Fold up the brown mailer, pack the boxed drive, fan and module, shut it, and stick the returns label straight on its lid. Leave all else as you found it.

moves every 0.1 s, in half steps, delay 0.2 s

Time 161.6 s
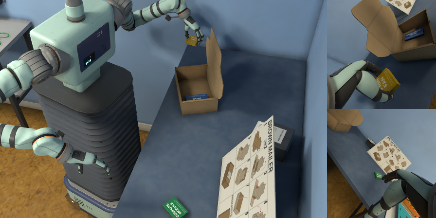C545 R429758436517598498598482487081t513490603i518589604m503590605e329702451 L523763630501600501420500560051t512490605i518426607m504427606e445753663

L467498440499536502500
L475500436499536502500e524502498
L490500430499536502500e542508491
L504500425499536502500e560504490
L514502421497534500500t501488499e573504482
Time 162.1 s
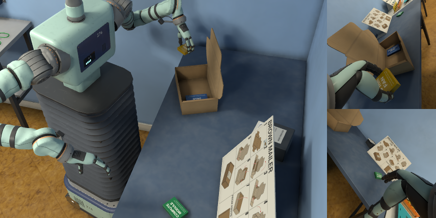C545 R429758436517598498598482488081t513490603i518589604m503590605e329703451 L514763613500600501444499583051t512490605i518426607m504427606e445753664

L522504417497534500500e582508474
L525502416499536502500e588506463
L525504416500534500500
L525516424498530499500
L520524437497526500500
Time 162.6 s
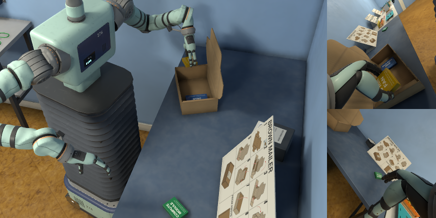C545 R429758436517598498598482487081t513490603i518589604m503590605e329703451 L519764590500600501475499597051t513490605i518426607m504427606e466754658

L509514464498516499500
L503502490
hold
hold
L499498502
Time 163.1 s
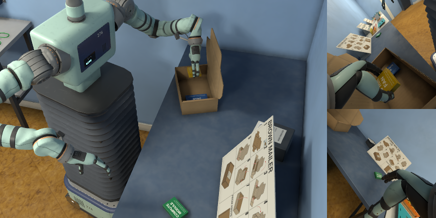C545 R429758436517598498598482487081t513490603i518589604m503590605e329702451 L522768579500600501491499600051t513490605i518426607m504427606e477756649

hold
L499498502
hold
hold
L500538503e475526484
L500578503e453548470
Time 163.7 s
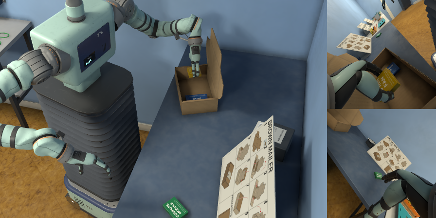C545 R429758436517598498598482487081t513490603i518589604m503590605e329702451 L522768579500600500490500600051t513490605i518426607m504427606e477756649

L499586502e450546467
L497576500500500500500e456536469
L497554500e468522476
L498534503
L498514503
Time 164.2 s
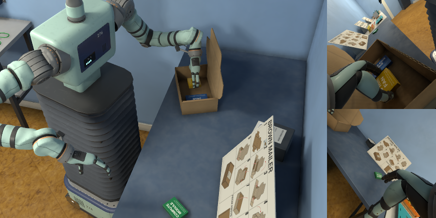C545 R429758436517598498598483487081t513490603i518589604m503590605e329703451 L522787579500600500490500600051t513490605i518426607m504427606e467766642

L499502502
hold
hold
L500498503
hold
hold
L499498502
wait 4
Lt500492499i499501500m500507499
Lt500498500i500501500m500502500
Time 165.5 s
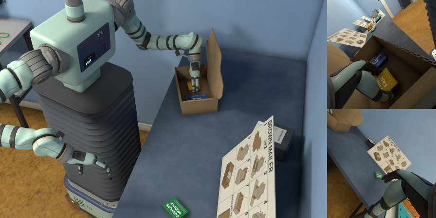C545 R429758436517598498598482487081t513490603i518589604m503590605e329702451 L522791579500600500490500600051t513490605i518425607m504427605e464767640

Lt500501500i500499500m500499500
Lt500501500i500498500m500499500
Lt500502500i500498500m500498500
Lt500502500i500497500m500498500
Lt500509500i500494499m500493500
Lt500515500i500492499m500489500
Lt500516499i500492498m500488500
Lt500511498i500494498
Li500496499
Li500497499
